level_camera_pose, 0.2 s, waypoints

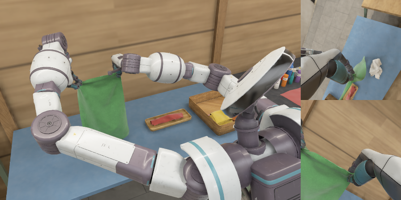R -203 579 1170, -19 87 46, -33 -49 80, 0, tips 21 47 154, 30 63 155, 5 59 154. L -404 576 1082, 20 67 71, 1 -73 69, 0, tips 19 -52 153, 29 -68 155, 5 -57 153. Base. Camera 1898, -2 55 84, 100 4 0
R449645542481587546467451580000t500500500i500500500m500500500 L399644521520567571501427569000t500500500i500500500m500500500 B500500500

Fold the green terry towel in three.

R449652540481587546468450581000t505535484i498475488m501492495 L402651518521567571502427568000t506467484i499525488m502508496 B500501500
